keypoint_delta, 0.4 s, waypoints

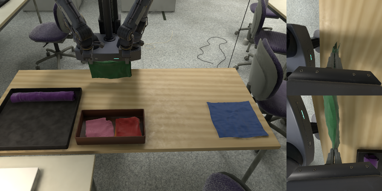R -311 768 1157, -1 97 25, 3 25 -97, 2. L -90 769 1164, -1 97 25, 3 25 -97, 2. Base. Camera 927, 1 67 74, 100 -1 0

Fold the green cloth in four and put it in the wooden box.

R501507495499501493498499502 L500506495500500502500502493 B500500500
